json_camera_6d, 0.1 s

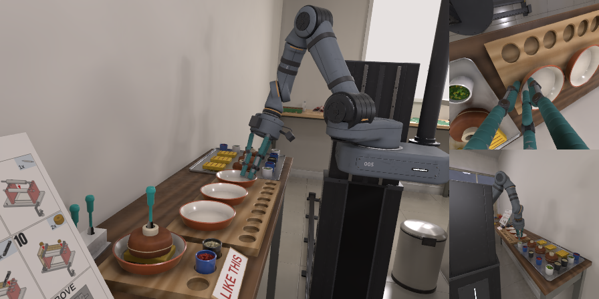R 81 81 1105, -36 93 -6, 24 3 -97, 25. Base. Camera 359, 5 -97 -22
{"arm": {"position": [0.081, 0.081, 1.105], "rotation": [0.902, 0.362, 0.234, 0.242, 0.026, -0.970], "gripper": 0.025}, "base": [0.000, 0.000, 0.000]}

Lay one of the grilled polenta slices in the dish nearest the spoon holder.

{"arm": {"position": [0.081, 0.079, 1.104], "rotation": [0.902, 0.362, 0.234, 0.242, 0.025, -0.970], "gripper": 0.025}, "base": [0.000, 0.000, 0.000]}
